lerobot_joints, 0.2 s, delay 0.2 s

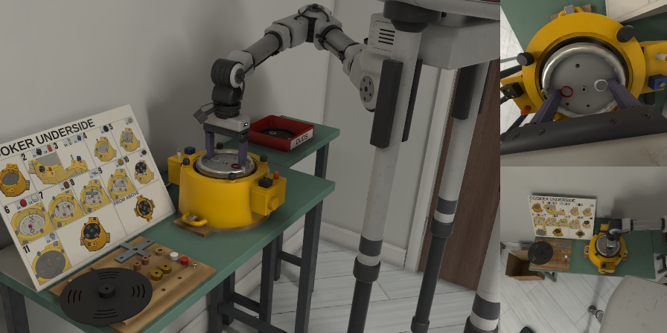R joints 22 105 -96 129 -82 76 -1, 521 248 904, 0 0 -100, 96 27 0, 87. Torso joints 641. Base. Camera -462 1044 1447, 68 -61 -41, -65 -76 4
{"j1.pos": 22.2, "j2.pos": 105.1, "j3.pos": -96.3, "j4.pos": 128.8, "j5.pos": -82.0, "j6.pos": 75.9, "j7.pos": -1.2, "grip.pos": 79, "t1.pos": 640.6, "forward.pos": 0.0, "left.pos": 0.0, "turn_left.pos": 0.0}

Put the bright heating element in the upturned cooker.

{"j1.pos": 21.9, "j2.pos": 104.5, "j3.pos": -97.5, "j4.pos": 128.6, "j5.pos": -83.1, "j6.pos": 75.3, "j7.pos": -1.1, "grip.pos": 70, "t1.pos": 640.7, "forward.pos": -0.1, "left.pos": -0.2, "turn_left.pos": 0.0}
